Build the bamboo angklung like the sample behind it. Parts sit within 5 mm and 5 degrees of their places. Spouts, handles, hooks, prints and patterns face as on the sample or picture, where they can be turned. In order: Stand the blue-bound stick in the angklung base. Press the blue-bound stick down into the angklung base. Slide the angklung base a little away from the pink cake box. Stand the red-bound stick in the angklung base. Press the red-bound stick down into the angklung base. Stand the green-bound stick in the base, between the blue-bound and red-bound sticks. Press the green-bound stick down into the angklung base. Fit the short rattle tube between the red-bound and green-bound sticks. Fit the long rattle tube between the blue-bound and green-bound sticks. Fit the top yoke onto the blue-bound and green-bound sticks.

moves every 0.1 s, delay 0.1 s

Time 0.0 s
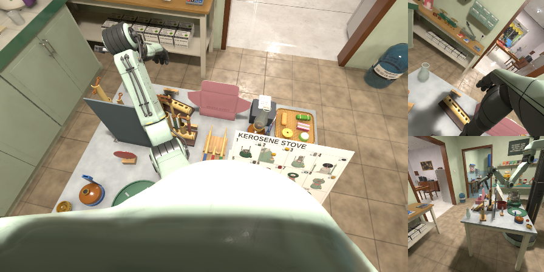C561 R448639397500600500527500596115t519487648i527625649m505626650r484626645e474634305 E515562

hold
E508499
E530498
E561496
E594494
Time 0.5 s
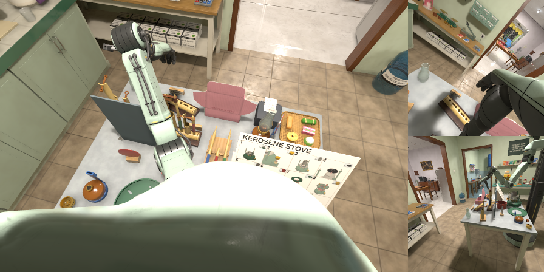C561 R467639401500600500537500593115t519487648i527625649m505626650r484626645e482635308 E522561

E622493
E640492
E648491
E644491
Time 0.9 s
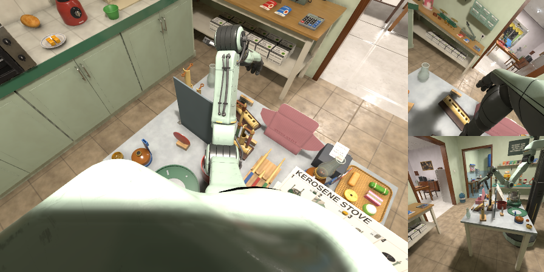C559 R563640392500600500581500558115t519487648i527625649m505626650r484626645e525635305 E554559

E629492
E603494
E569496
hold
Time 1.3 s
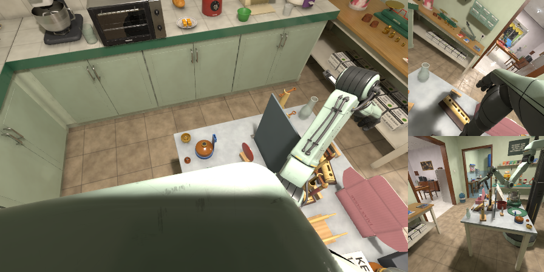C557 R631640343500600500599500513115t519487648i527625649m505626650r484626645e557636283 E582558

hold
hold
hold
hold
hold
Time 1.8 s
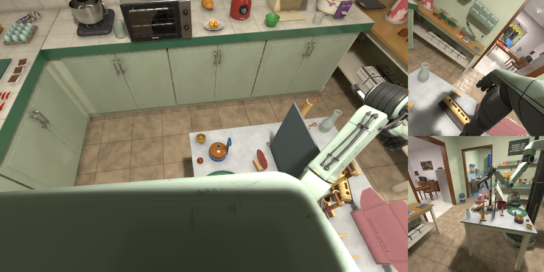C557 R637640335500600500600500508115t519487648i527625649m505626650r484626645e559636280 E585557

hold
E493500
E474500
E444500
E412500
E383500
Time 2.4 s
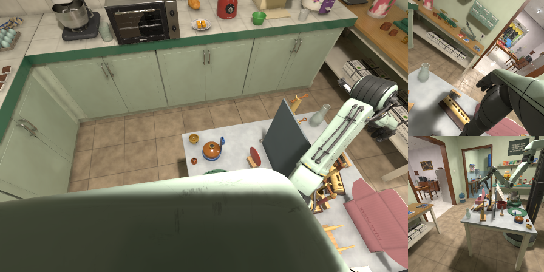C557 R621640354500600500598500522115t519487648i527625649m505626650r484626645e552636288 E577557

E362500
E350500
E348500
E357500
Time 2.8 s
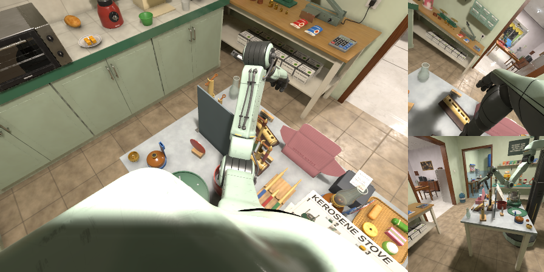C557 R531640400500600500568500573115t519487648i527625649m505626650r484626645e511636308 E543557

E375500
E403500
E437500
hold
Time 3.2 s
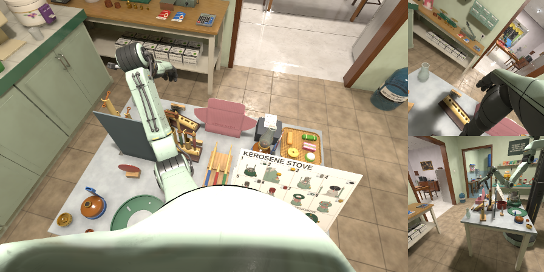C557 R441640393500600500522500597115t519487648i527625649m505626650r484626645e471636303 E513557

hold
hold
hold
hold
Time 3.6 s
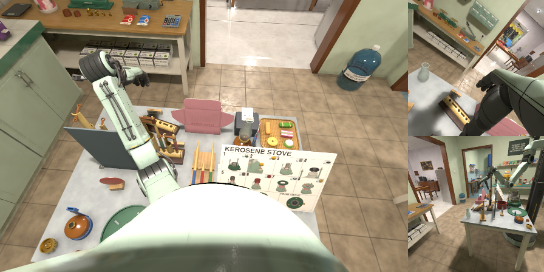C557 R429640388500600500515500599115t519487648i527625649m505626650r484626645e465636300 E509557

hold
R500499500
R502495501500498500500
R504490502499496499500
R507487500498493499500
R511487495498490499500
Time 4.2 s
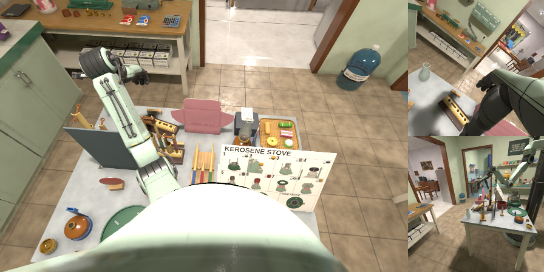C557 R431637388501600499509501600115t519487648i527625649m505626650r484626645e466634302 E509557

R515493487498489499500
R515499481498489499500
R513501483499492499500
R508501488499494499500
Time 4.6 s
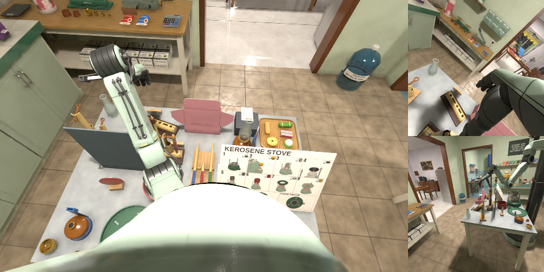C557 R437635382503600497494503600115t519487648i527625649m505626650r484626645e470638301 E509557

R504502494
R501501499
hold
hold
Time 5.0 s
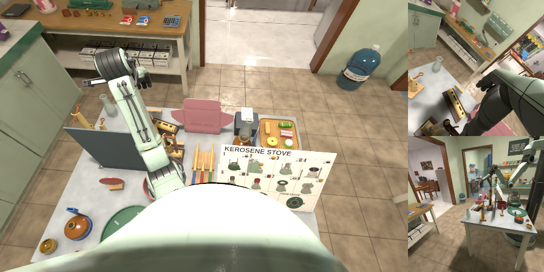C557 R438635380504600496491504599115t519487648i527625649m505626650r484626645e471639300 E509557

hold
Rr500498500
Ri502500500m501500500r500477500
Ri503500500m502500500r501439484
Rm503500500r502429448
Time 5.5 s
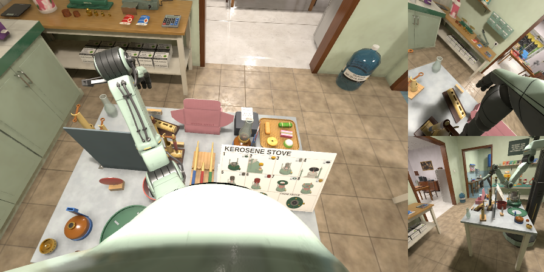C557 R438635380504600496491504599115t519487648i529625649m506626650r484594644e471638300 E509557

Rr502454439
Rr502486456
Rr501501485
Rr501500495
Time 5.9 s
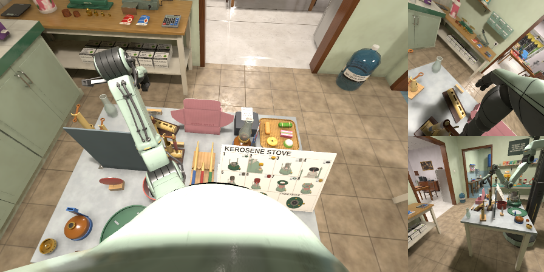C557 R438635380504600496491504599115t519487647i530625649m508626650r487549582e471638300 E509557

Rr500500498
R500496500e500496500
R500489500e500489500
R500482500e500482500
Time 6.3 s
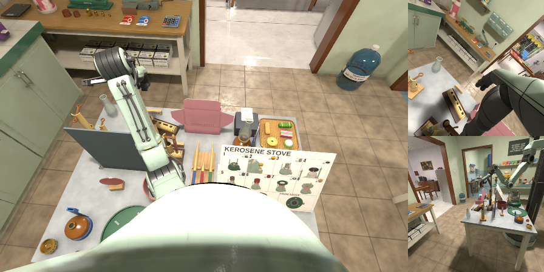C557 R438635380504600496491504599115t519487647i530625649m508626650r487549580e471638300 E509557

R501477500e499478501
R501474500e499477502
R500475500e499478502
R500479500e499479500
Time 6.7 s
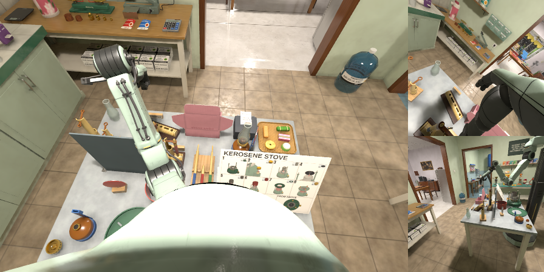C557 R438633380503600496491504600115t519487647i530625649m508626650r487549580e471638301 E509557

R500480500e500480499
R500481500e500480499
R500480499e500480500
R500480499e500480500
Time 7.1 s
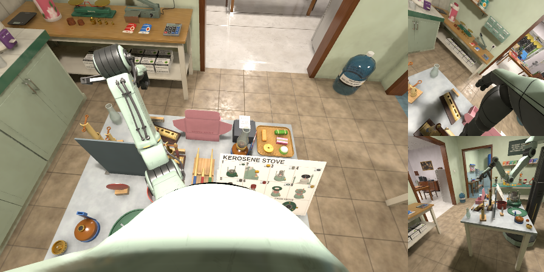C557 R438634380504600496491504599115t519487647i530625649m508626650r487549580e471638301 E509557

R500481500e500480499
R500485500e501482497
R500491500e502488497
hold
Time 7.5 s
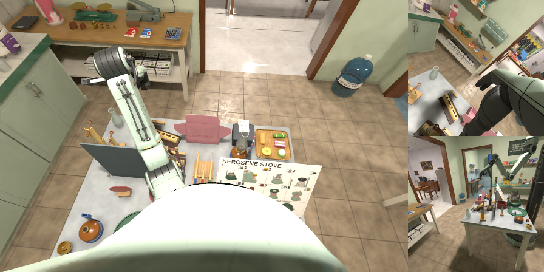C557 R438635380504600496491504599115t519487647i530625649m508626650r487549580e471638300 E509557

hold
hold
hold
hold
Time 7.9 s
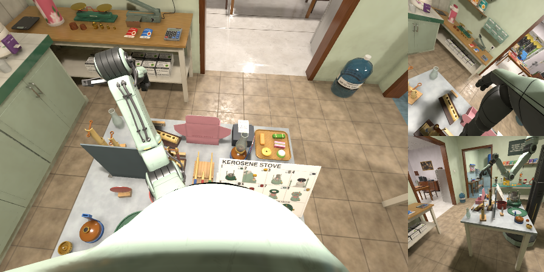C557 R438635380504600496491504599115t519487647i530625649m508626650r487549580e471638300 E509557

R505504498500498499500t500503501i500494501m500497500
R510511496499495499500t500507501i500490501m500493500
R517519493498491499500t500509501i501489500m500490500
R523525491497488498500t500510500i501490500m500489500
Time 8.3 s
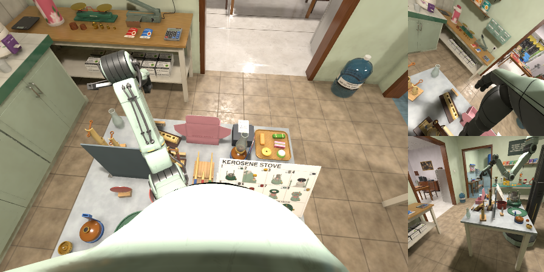C557 R442640379505600495483506598103t520494649i530615650m508619650r487549580e476642298 E509557

R529531489496486497500t500510500i500491500m500490500
R531534488496484497500t500510500i500490500m500490500
R531535487496483497500t500511500i500489500m500490500
R532535487496483496500t500511500i500489500m500489500
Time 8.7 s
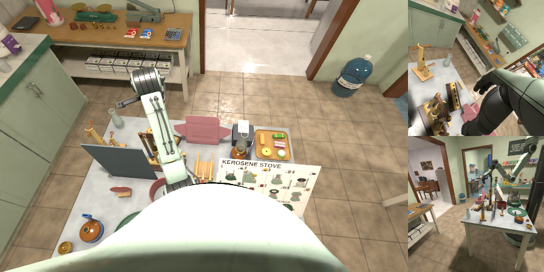C557 R456655373512599491461513591077t520507649i531601650m508605650r487549580e486649290 E509557

R532536488496484496500t500511500i500490500m500489500
R532536487496484497500t500510500i500490500m500489500
R531535487496484497500t500510500i500489500m500489500
R531535487496484496500t500509500i500489500m500489500
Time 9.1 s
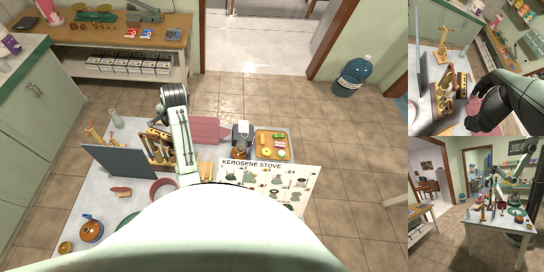C557 R470671368519598490440520578050t520520649i531588650m508591650r487549580e494654282 E509557

R531536487496483496500t500509500i500489500m500489500
R531536487495483497500t500510500i500494500m500490500
R531535487496484497500t500510500i500495500m500495500
R532536487496484496500t500504500i500498500m500496500
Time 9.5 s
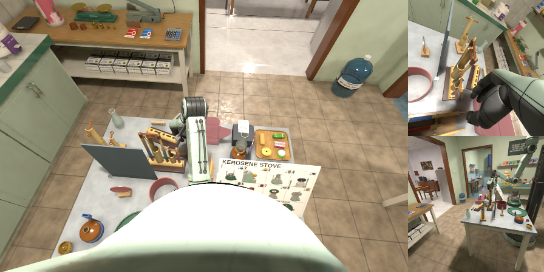C557 R484686362527596489424528558027t520532649i531578650m508579650r487549580e500656275 E509557

R531536487496483496500t500504500
R529536485496483496500t500503499i500498499m500497499r500500499
R523538482496484497500t500501500i500500499m500499500r500499500
R515541478497484498500t500501500
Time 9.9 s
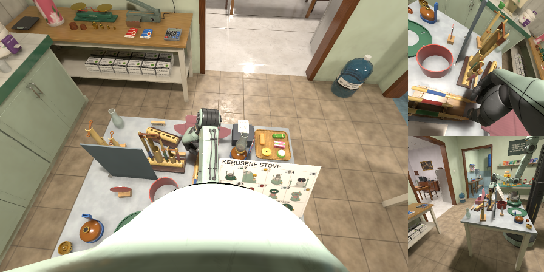C557 R497703355534594491413535535020t520536648i531575649m508576649r487548579e503658270 E509557

R503540475498485500500
R491538472498487502500i500500501
R482536471499489503500r500501500
R479535471499491503500
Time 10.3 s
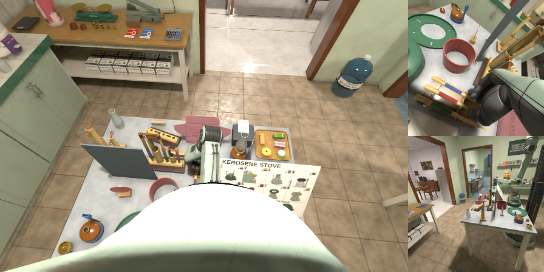C557 R494720343533594496407534516021t520536649i531576650m508576650r487548580e502660260 E509557

R482534477500494502500
R487532484500496502500
R493526492
R498518498500499501500
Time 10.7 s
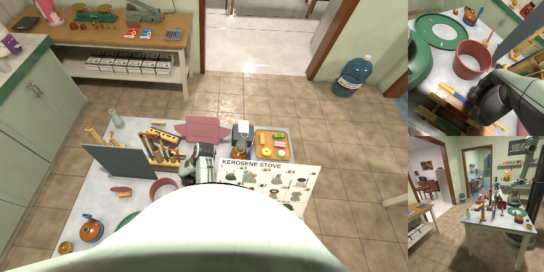C557 R488734336532595497406532509021t520536649i531576650m508576650r487549580e501661255 E509557

R500508500
R500502500
hold
hold
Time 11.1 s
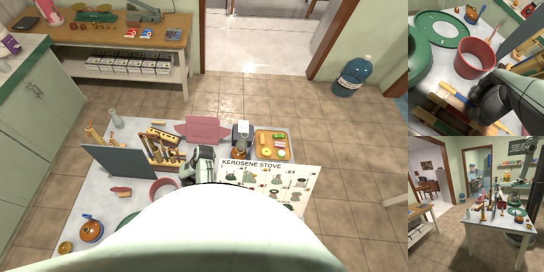C557 R488737336531595498405531508021t520536649i531576650m508576650r487549580e501661255 E509557

hold
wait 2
R499505500
R498510500
R499512500
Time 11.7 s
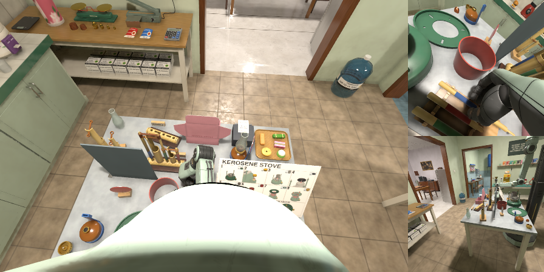C557 R488738336531595498405531509021t520536649i531576650m508576650r487549580e501661255 E509557

R500512500
R500512500
R500511500
R500506499
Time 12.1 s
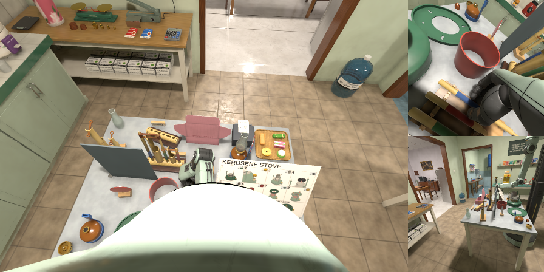C557 R488743336531595497405531509021t520536649i531576650m508576650r487549580e501660256 E509557

hold
hold
Rt500502500i500497500m500498500
Rt500505500i500494500m500495500
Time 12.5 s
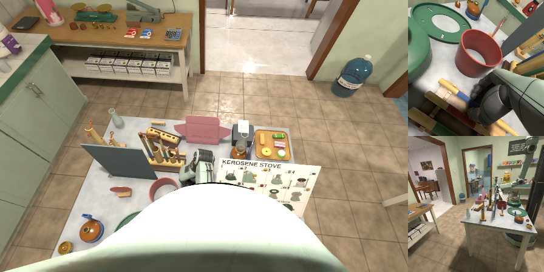C557 R488744336531595498405531509020t520536649i531576650m508576650r487549580e501661256 E509557

Ri500494500m500495500
Rt500505500i500494500m500495500
R500500500t499500500i500498500m500499500
Rt500510497i499494498m500496498r500500498
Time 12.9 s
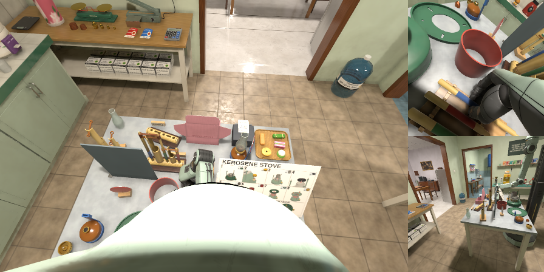C557 R488744336531595498405531509012t520540649i531570651m508571651r487549580e501661256 E509557

Rt502519493i498490496m499492496r500500496
Rt503526490i497487495m499489494
Rr500500496
Ri498486495m499488495r500500497
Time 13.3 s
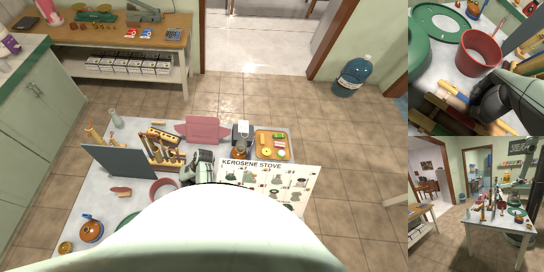C557 R488745336531595498405531509009t519542648i531570650m508570649r487549576e501661256 E509557

R500499500r500500497
R500495500r500501497
R500490500
R500484500r500501497
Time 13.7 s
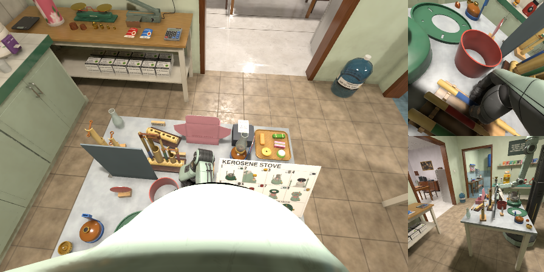C557 R488743336531595498405531509009t519542648i532569650m507570650r487549572e501661255 E509557

R500479500
R500481500r500501497
R500486500
R500493500
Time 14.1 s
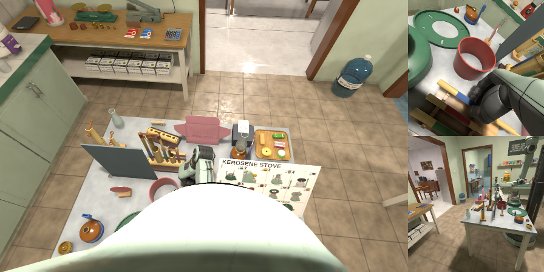C557 R488735336531595498405531509009t519542648i532569650m507570650r487551569e501661254 E509557

hold
hold
hold
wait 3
R502493502500502500500
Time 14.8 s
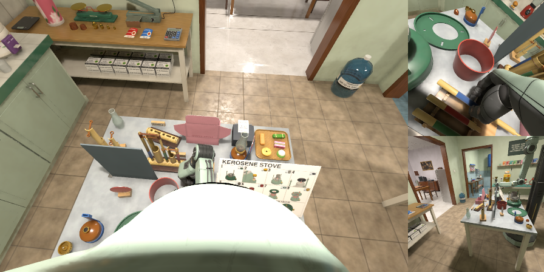C557 R488734336531595498405531509009t519542648i532569650m507570650r487551568e501661254 E509557

R505485503501504499500
R509475505503507497500
R512467506504510495500
R514460508504512494500
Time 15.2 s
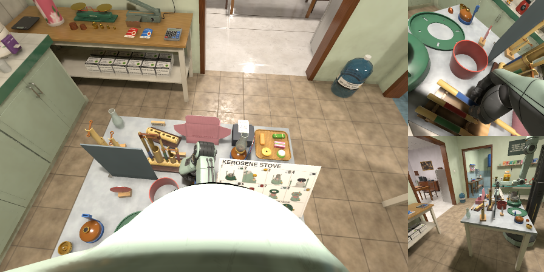C557 R491724338535594498408534520009t519542648i532569650m507570650r487551568e502661252 E509557

R515455509504514494500
R516454511504514493500
R516454511504514493500
R516454510504514493500
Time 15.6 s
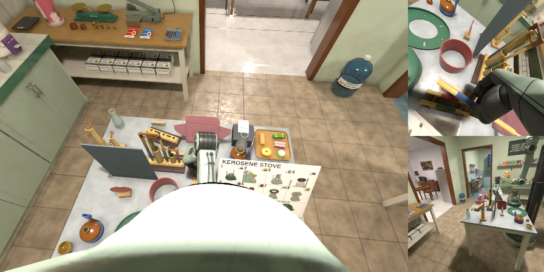C557 R499703342542590496418540541009t519542648i532569650m507570650r487551568e502661254 E509557

R516454510505514493500
R517453510505514493500
R519455508504513493500
R526462500504512491500
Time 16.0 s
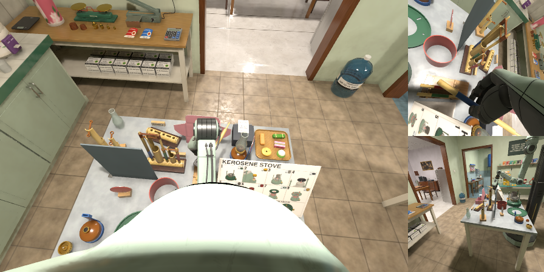C557 R507683346550586493433544560009t519542648i532569650m507570650r487551568e502660261 E509557

R533469491504512489500
R538475484503511489500
R540479480503509489500
R541480479503509489500t504525491i496486494r500501499
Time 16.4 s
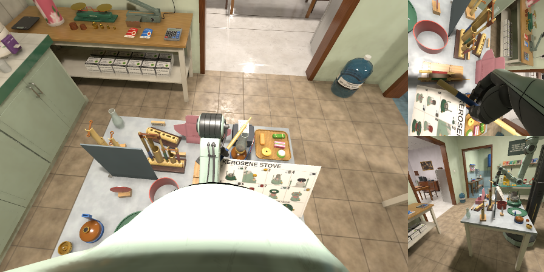C557 R523670340561579489451548572009t519542648i532569650m507570650r487551568e503660259 E509557

R541481480503509488500
R541481481503509488500
R541481481502509488500
R541481480502509488500
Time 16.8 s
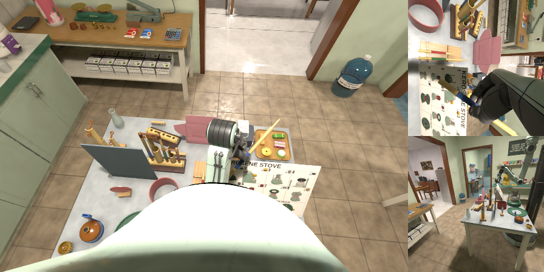C557 R542661331571569483470551581009t519542648i530569650m507570650r486552567e504661255 E509557

R540481480503509489500
R537483482503508490500
R533485485502507490500
R525489489501505492500
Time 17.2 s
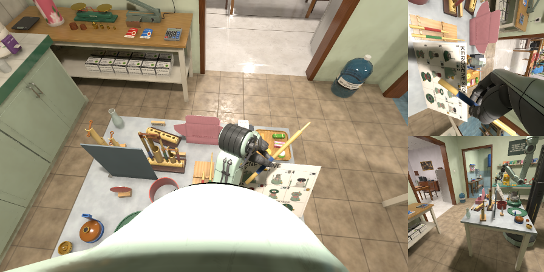C557 R558653322577559477488550586009t519542648i530569650m507570650r486552567e504661253 E509557

R516493493501503495500
R508497496500502497500
hold
hold
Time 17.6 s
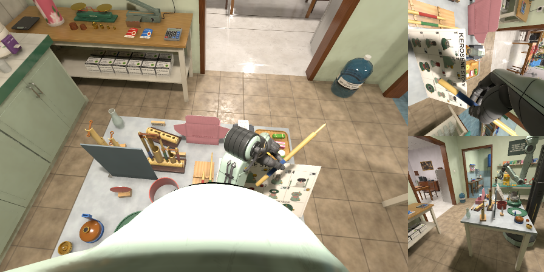C557 R563651320579556475493549587009t519542648i530569650m507570650r486552567e504661252 E509557

hold
B498500500
B492500500
B484500500
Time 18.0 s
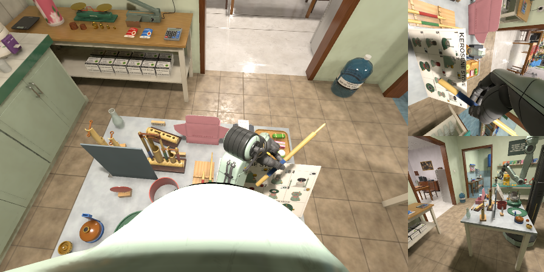C557 R563651320579556474493550586009t519542648i530569650m507570650r486552567e504661251 E509557

B475500500
B467500500
B460500500
B454500500
